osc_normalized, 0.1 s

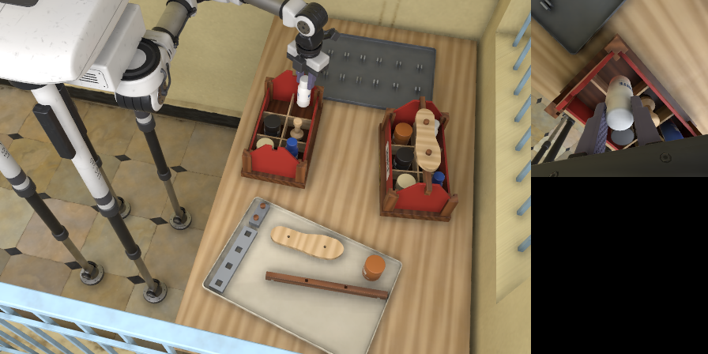R 610 249 180, 0 0 -100, 87 -50 0, 29. Base. Camera 725 -746 1279, -12 51 -85, 97 23 0

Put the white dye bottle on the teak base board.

[0.000, 0.002, -0.072, 0.000, 0.000, 0.000, 1.00, 0.000, 0.000, 0.000]
